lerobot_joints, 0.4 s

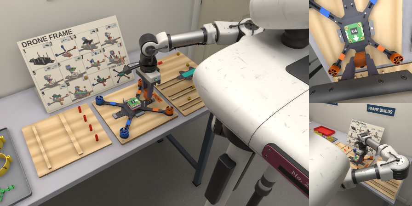R joints 58 105 -87 125 -75 82 -24, 628 47 71, -1 3 -100, 100 1 -1, 27. Torso joints 600. Base. Camera -48 486 800, 58 -41 -70, -56 -83 2
{"j1.pos": 57.6, "j2.pos": 105.4, "j3.pos": -87.5, "j4.pos": 124.7, "j5.pos": -75.0, "j6.pos": 82.2, "j7.pos": -23.9, "grip.pos": 25, "t1.pos": 600.5, "forward.pos": 0.0, "left.pos": 0.0, "turn_left.pos": 0.0}

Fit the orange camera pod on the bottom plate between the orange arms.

{"j1.pos": 57.6, "j2.pos": 104.7, "j3.pos": -88.9, "j4.pos": 125.1, "j5.pos": -76.4, "j6.pos": 81.3, "j7.pos": -23.7, "grip.pos": 17, "t1.pos": 600.5, "forward.pos": 0.0, "left.pos": 0.0, "turn_left.pos": 0.0}
